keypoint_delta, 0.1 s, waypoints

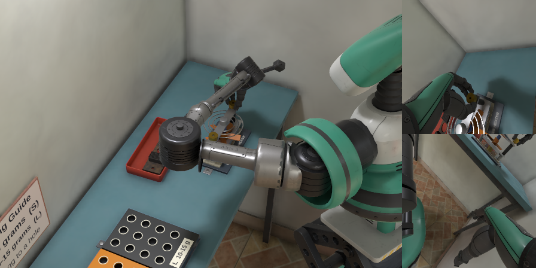R 465 1430 1321, 0 100 1, -99 0 17, 96, tips 15 -12 123, 21 106 124, 4 106 125, -12 107 122, -28 104 102. L 94 1205 1360, -1 100 -1, 43 0 -90, 19, tips 16 -30 124, 24 -65 125, 6 -63 125, -10 -40 63, -21 -39 57. Base. Camera 2123, 0 70 71, 100 0 0

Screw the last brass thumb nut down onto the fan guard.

R502501499499500501499500502t500500500m500500500r500500500l500500500 L500500500480499512520499490t501485495i499508498m500507497r500500497l500500498 B500500500
